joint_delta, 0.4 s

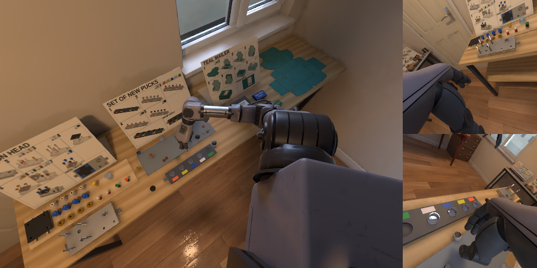R joints -12 42 103 77 -77 -76, 334 -374 72, 0 0 -100, 18 98 0, 29, tips 15 25 124, 22 69 126, 5 69 125, -11 40 66, -27 38 59. L joints -29 19 141 8 -74 16, 321 309 187, 0 0 -100, -100 0 0, 96, tips 15 12 123, 26 -105 124, 5 -106 125, -16 -106 122, -40 -102 103. Torso joints 612. Base. Camera 176 -61 865, 11 -43 -89, -97 -25 0

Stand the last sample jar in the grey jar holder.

R500501499501500500500t500500500i500500500m500499500r500500500l500500500 L501498500499499498500t500500500 B525489499
